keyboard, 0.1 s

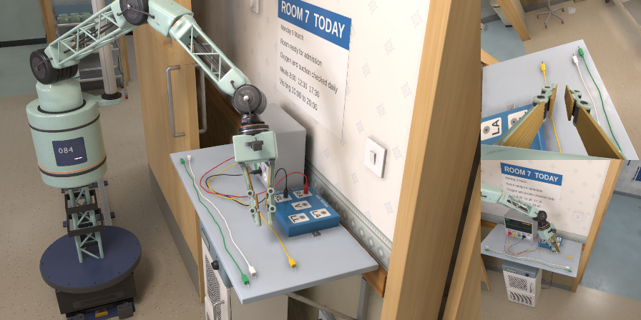R 54 795 1175, 10 86 -50, -99 15 6, 21. Camera 883, -1 46 89, 100 2 0

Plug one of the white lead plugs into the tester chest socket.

> a4 f1 s10 k3 q2 j1
